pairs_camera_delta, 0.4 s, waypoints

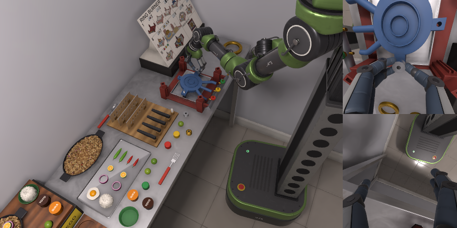R 453 -233 1550, 8 59 80, 5 80 -59, 126, tips 0 -74 145, 12 73 147, -12 73 146. L 136 -240 1504, 21 65 73, -79 -32 52, 16, tips 0 17 145, 12 -16 146, -12 -16 146. Base. Camera 2011, -9 -59 -80

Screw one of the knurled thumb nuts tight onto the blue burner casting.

R: position x=+0 y=+0 z=+0 rotation rx=+0.1 ry=+0.0 rz=+0.0 thumb thumb_x=+0 thumb_y=-1 thumb_z=+0 index index_x=+0 index_y=+1 index_z=+0 middle middle_x=+0 middle_y=+0 middle_z=+0 | L: position x=+0 y=-1 z=-1 rotation rx=+1.6 ry=+7.1 rz=+9.9 grip=-14 thumb thumb_x=+0 thumb_y=-22 thumb_z=-11 index index_x=+0 index_y=+15 index_z=-6 middle middle_x=+0 middle_y=+17 middle_z=-7 | base forward=+0 left=+0 turn_left=+0.0
